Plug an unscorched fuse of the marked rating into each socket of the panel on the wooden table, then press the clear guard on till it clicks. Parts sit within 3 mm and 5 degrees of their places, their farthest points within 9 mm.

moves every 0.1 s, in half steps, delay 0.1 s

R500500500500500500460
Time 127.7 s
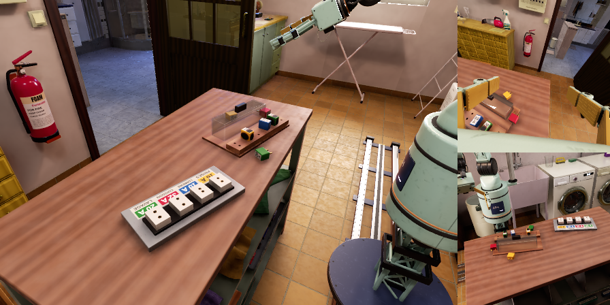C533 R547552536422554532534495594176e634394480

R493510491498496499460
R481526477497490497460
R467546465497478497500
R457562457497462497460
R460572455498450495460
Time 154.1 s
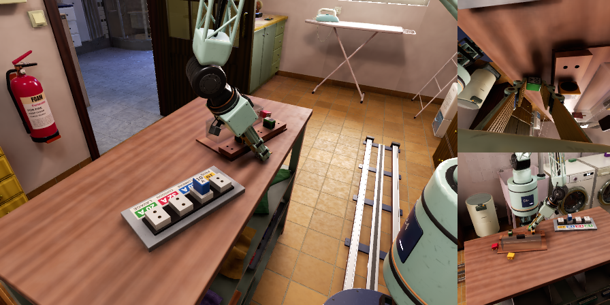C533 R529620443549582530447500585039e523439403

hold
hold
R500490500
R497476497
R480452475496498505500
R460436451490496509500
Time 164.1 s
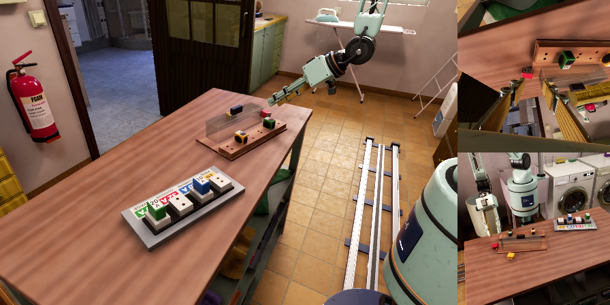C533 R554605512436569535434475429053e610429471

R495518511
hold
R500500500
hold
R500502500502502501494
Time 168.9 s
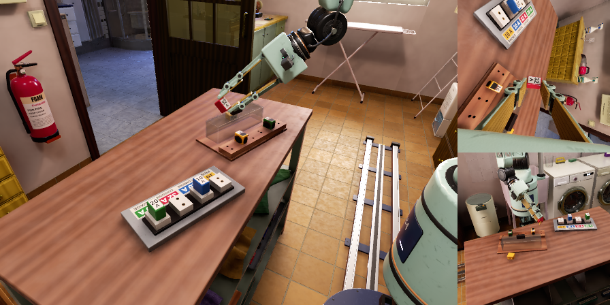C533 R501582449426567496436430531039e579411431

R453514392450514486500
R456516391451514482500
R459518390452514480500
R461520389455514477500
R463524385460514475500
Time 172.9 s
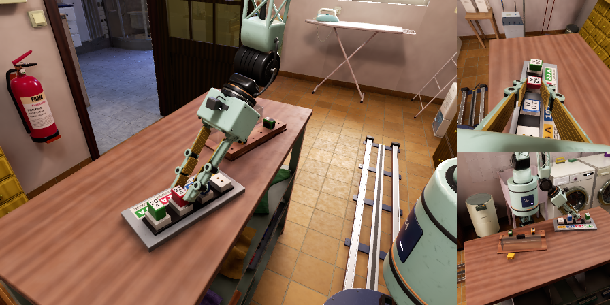C533 R478608379453576455432501573039e537427408

hold
hold
R502498501500498500519
hold
hold
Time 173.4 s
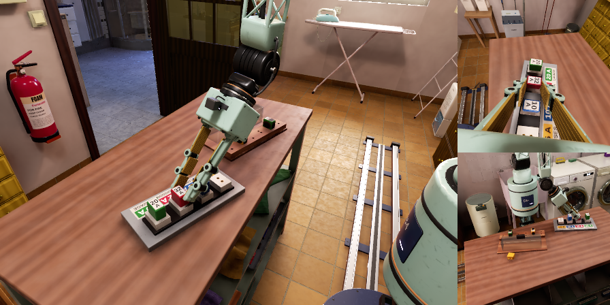C533 R478608379454577456431500573039e537427407

hold
hold
hold
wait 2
R503490503
R507478509
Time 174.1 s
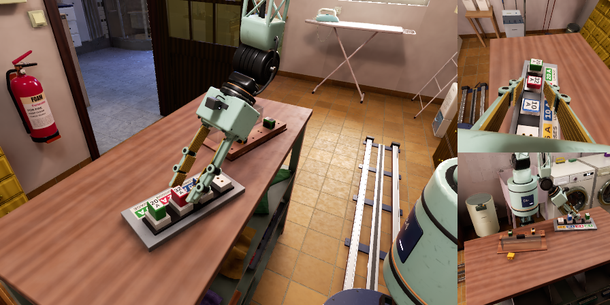C533 R479607379454577456431500572059e538426407

R514460523502502501500
R520446541503504503500
R523438570506502507500
R523440596512498507500
R523450611518488508500
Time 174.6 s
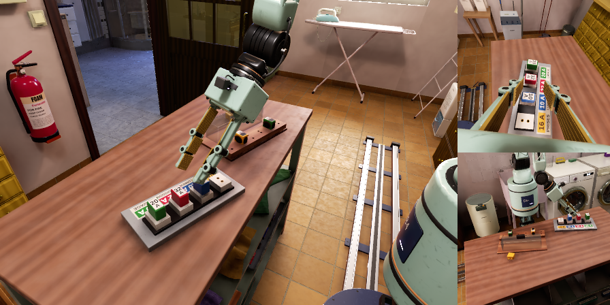C533 R483595391450577459432495574059e554415411

R523456613523478507500
R520466614528470505500
R521474612533466503500
R521478612536464502500
R519484612537464500500
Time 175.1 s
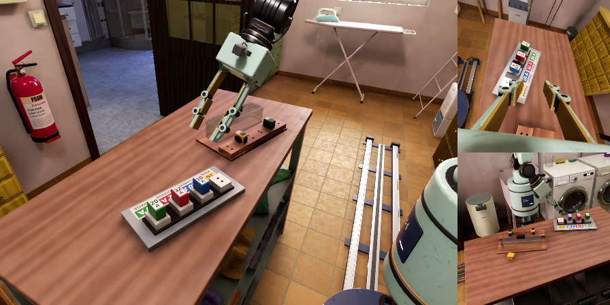C533 R490584421454582466418475551059e570408417

R519490612538464496500
R519494612539464494500
R519498612538464492500
R519504612538464492500
R517510611539462490500
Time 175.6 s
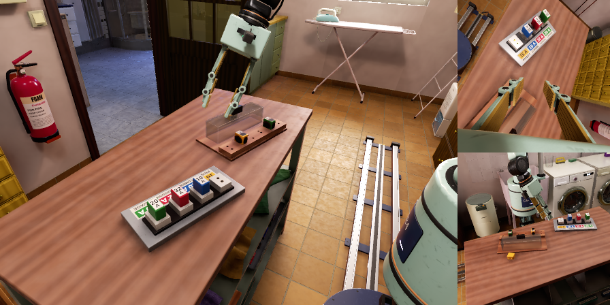C533 R496582451466592480406468511059e574408421

R519514612537462489500
R519520612536464487500
R520526610536464487500
R516530608537462485500
R518536609535462484500
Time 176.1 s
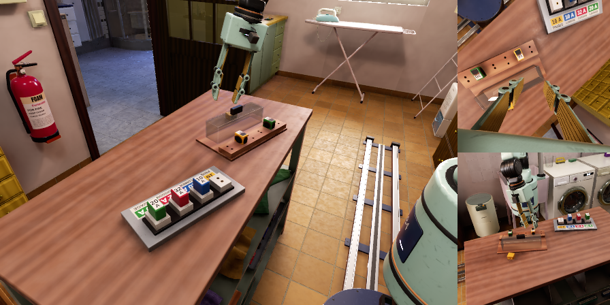C533 R501587480479598498407479469059e571414429

R517544611530468484500
R519552612525474486500
R516566608518484488500
R515572595513494490500
R509562562
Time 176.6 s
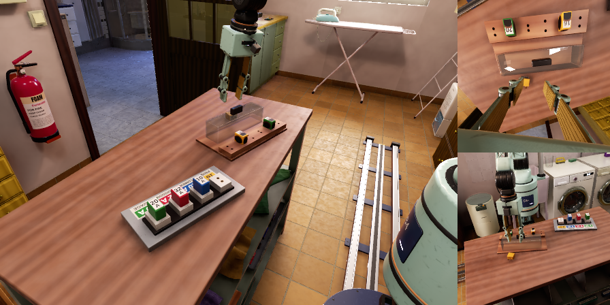C533 R506600508489599511416497446059e565427444

R503540525
R500518504
hold
hold
hold
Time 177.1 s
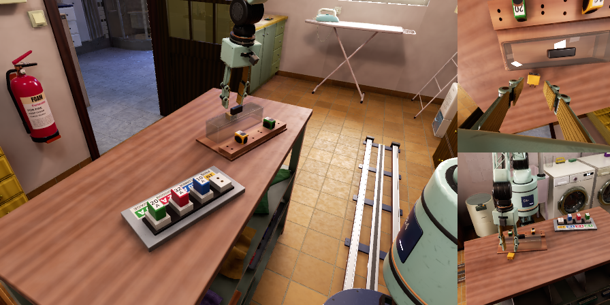C533 R507607514491599514416500446059e563431447

R501510498506500502500
R503516497510500506500
R503518499514500508500
R500514500514500508500
R499514502514500508500
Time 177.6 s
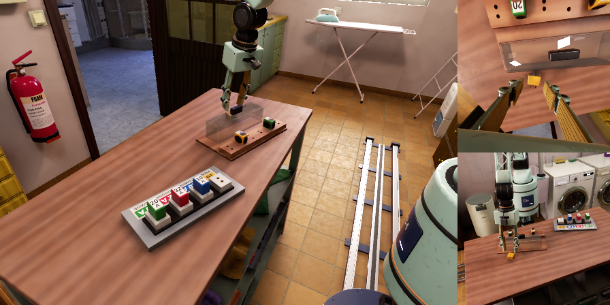C533 R507610514486597522416500446059e562430446

R499514502511500509500
R497518501
R497522503503500503500
R496526505504500502500
R497526503
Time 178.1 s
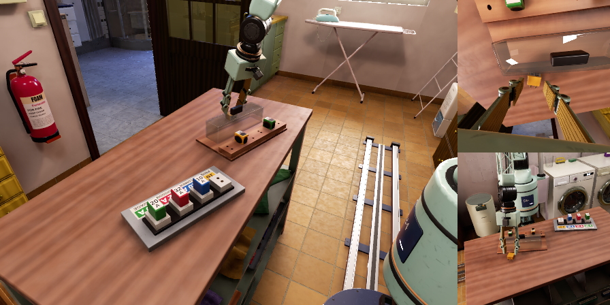C533 R507615514481594528416500446059e561433448

R496528505
R496520505
R498514504
R499506502
hold
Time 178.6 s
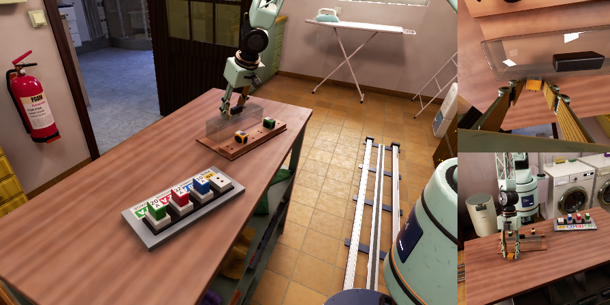C533 R506621515481594529416500446059e558437450

hold
hold
R500500500500500500476
R500500500
hold
hold
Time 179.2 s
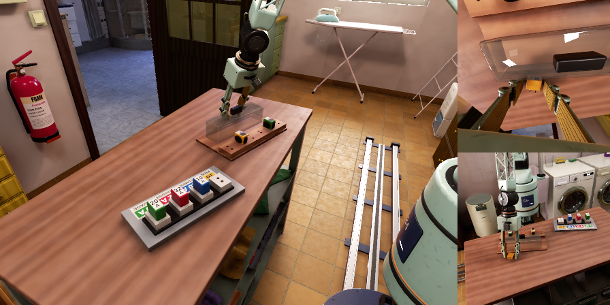C533 R506621515481594529416500446052e558437450

hold
hold
hold
R500500500500500500493
R500500500500500500504
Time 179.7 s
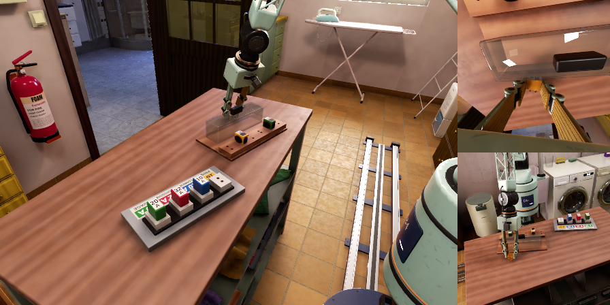C533 R506621515481594529416500446039e558437450

hold
hold
hold
hold
R497492501500502500500
R497484501502506501500
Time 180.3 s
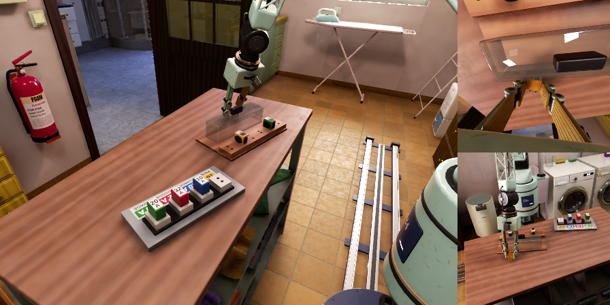C533 R506621515481594529416500446039e558437450

R496484500500516500500
R491486505500526500500
R492494503499534497500
R490490509501536498500
R490494504501536498500
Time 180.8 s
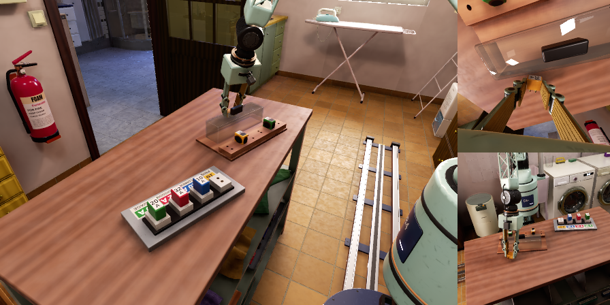C533 R504618516488594532406500465039e555436446

R490496504501536498500
R491496505500536500500
R489498506502534501500
R491498507502534501500
R489500506502536501500
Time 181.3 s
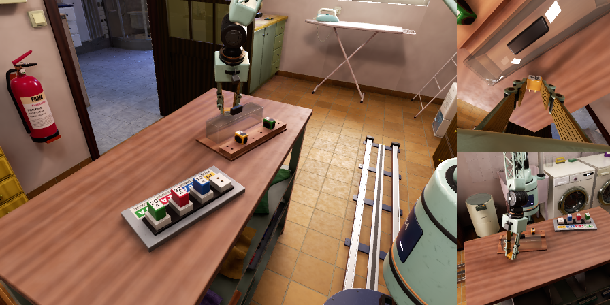C533 R502617517499594534400500497039e549439444

R492502503502536501500
R490504503502534501500
R491504505503534499500
R491506505503534499500
R490510504502532501500
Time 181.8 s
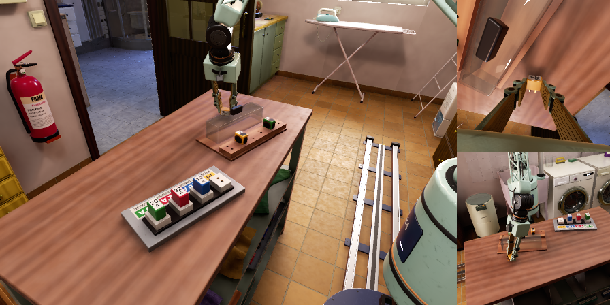C533 R499617519510594533405500530039e543444443

R491516505502526501500
R494514504500514500500
R497510501
R501506498
R500502500502500501500
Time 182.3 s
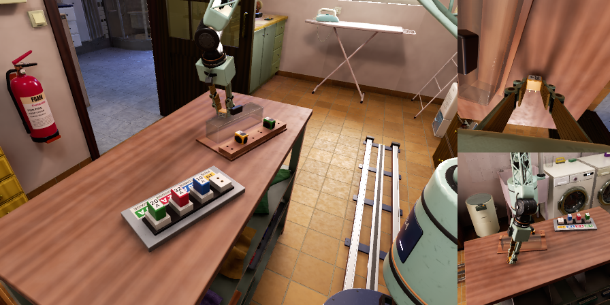C533 R498621519516594531411500545039e540449445

hold
hold
R500502500500500500517
hold
R500500500
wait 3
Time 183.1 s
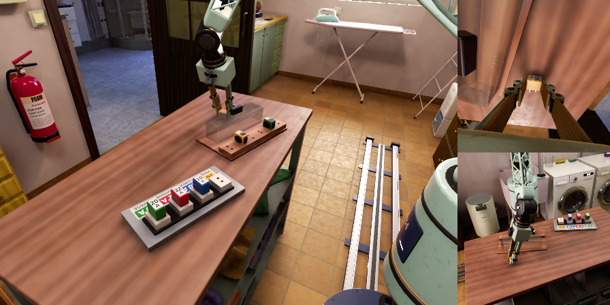C533 R498621519516593532411499545042e540449445

hold
hold
hold
hold
R499498497506500496504
R498498495515500491500
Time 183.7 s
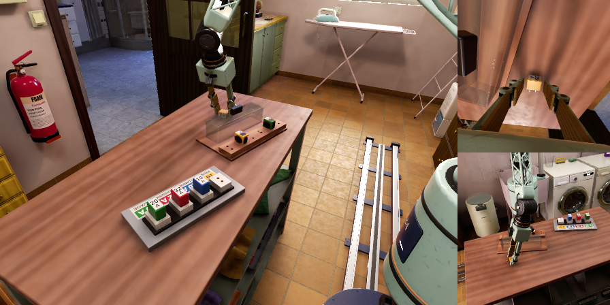C533 R498621519516593532411499545057e539449444

R496498490522502488500
R494500489530502484500
R494500489533500483500
R492502488534500481500
R495504491530500484500
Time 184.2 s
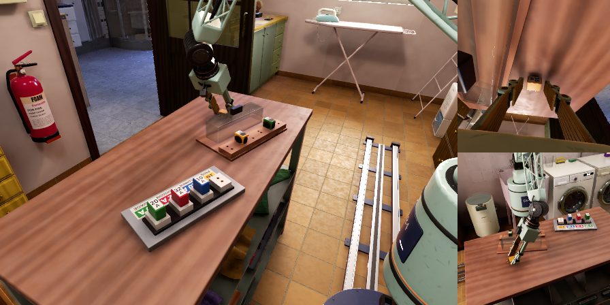C533 R497621517526582551411500545061e527455434

R492506492525500486500
R497502497516500492500
hold
hold
hold
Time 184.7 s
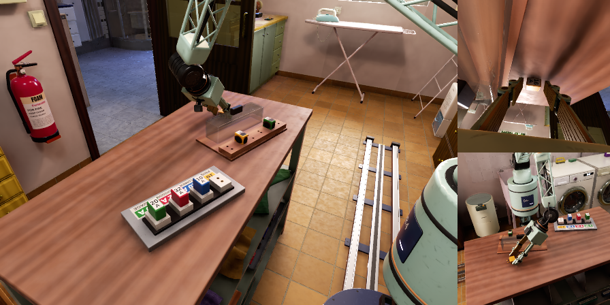C533 R496621516532571563411500545061e521460431

R500500500500500500474
hold
hold
hold
hold
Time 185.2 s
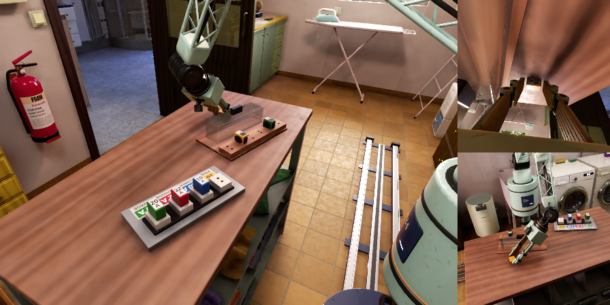C533 R496621516532571563411500545041e521460431

hold
hold
R500500500500500500493
R500500500500500500504
hold
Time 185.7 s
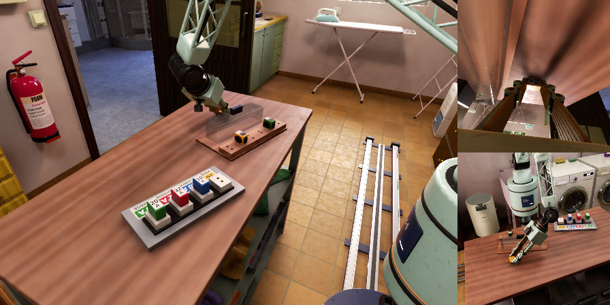C533 R496621516532571563411500545039e521460431

hold
hold
hold
hold
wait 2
R500490500
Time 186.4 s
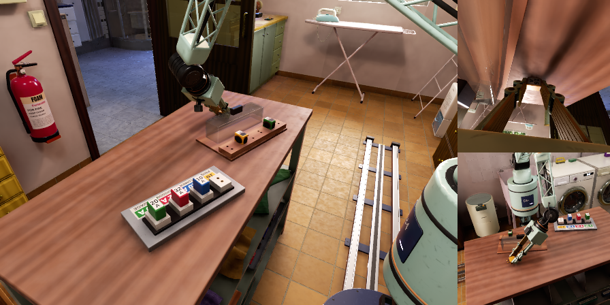C533 R496621516532571563411500545039e521460431

R502474496
R501440481497502503500
R503412462492502503500
R506402438481506503500
R506410422472510504500
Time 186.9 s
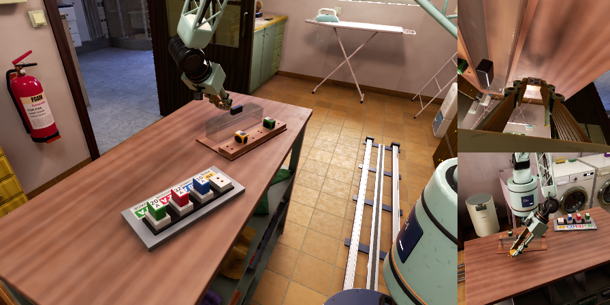C533 R497605508530575559411500546039e529444424

R506424418463514506500
R505436420455514510500
R504448422451512514500
R503454419449510518500
R504458417450508523500
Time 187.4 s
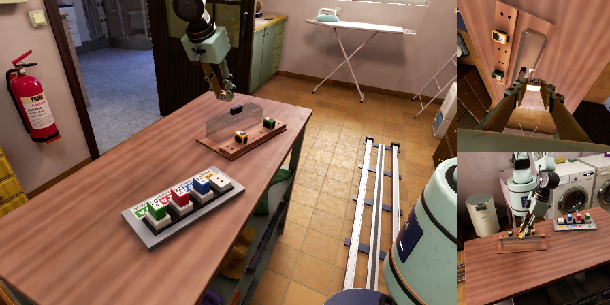C533 R498588486525593527415508552039e546425419

R503462415449508524500
R503466413449506529500
R503470413451506530500
R504474411452506532500
R502478410453508535500
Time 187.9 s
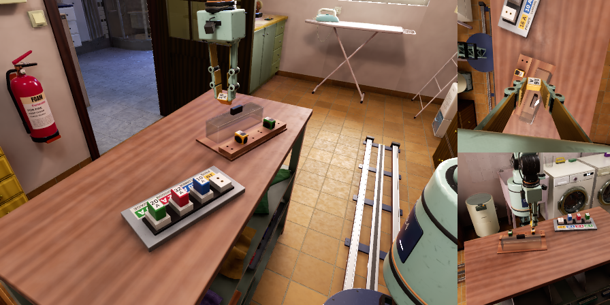C533 R499579463501599488416508553039e564413420

R502484410457508536500
R503488408460510535500
R504494406462512534500
R503498408467514534500
R503504408472516532500
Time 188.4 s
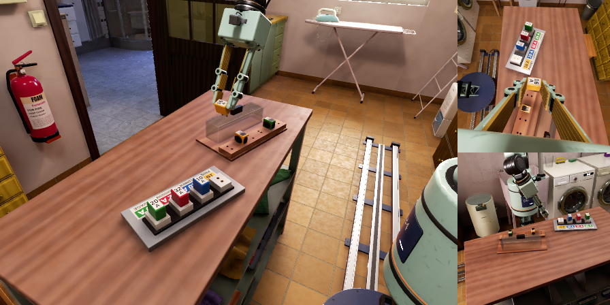C533 R500577438469586460420499560039e575408423

R505510409475516529500
R505520409479516524500
R504530406483516519500
R504548400487512512500
R506564401490508504500
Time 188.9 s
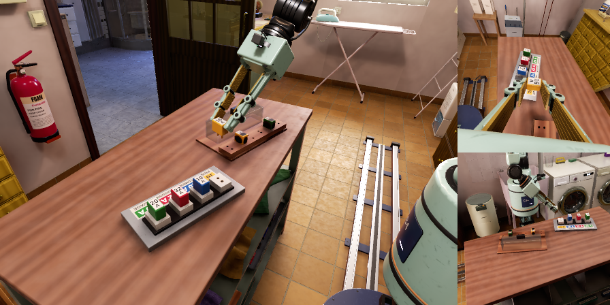C533 R501583413447572455431494572039e572411425

R506582422490502498500
R504586448492498494500
R502568475493498495500
R502540490497498497500
R502516501
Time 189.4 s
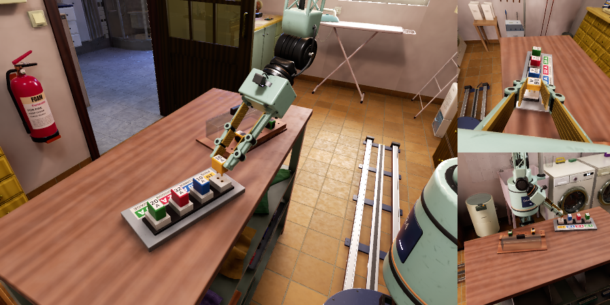C533 R502601401448570451431500573039e557425433

hold
hold
hold
R501502498
R501506498503502499500
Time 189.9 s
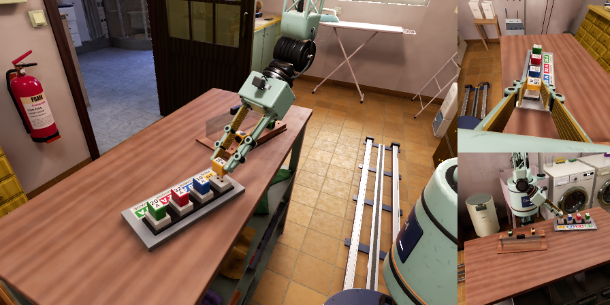C533 R502602401448570451431500573039e556425433

R499510497
R499510497
R500510500
R500510500
R500510500
